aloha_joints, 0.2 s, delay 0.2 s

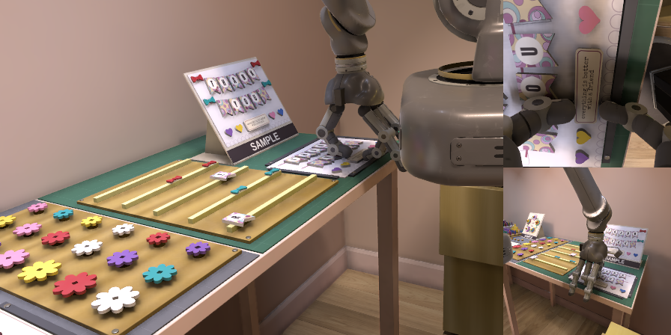R joints 18 40 -46 130 43 38 85, 262 -342 2, -3 0 -100, -94 33 3, 24, tips 0 -24 157, 30 109 169, 0 23 161, -30 108 169. Torso joints 715. Camera 151 700 321, 29 -91 -30, -96 -28 -9
[0.308, 0.690, -0.799, 2.263, 0.748, 0.672, 1.488, 0.16, 0.000, -0.024, 0.157, 0.030, 0.109, 0.169, 0.000, 0.023, 0.161, -0.030, 0.108, 0.169, 0.715]

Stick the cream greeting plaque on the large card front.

[0.297, 0.690, -0.810, 2.259, 0.730, 0.685, 1.499, 0.19, 0.000, -0.030, 0.159, 0.030, 0.109, 0.169, 0.000, 0.023, 0.160, -0.030, 0.108, 0.169, 0.715]
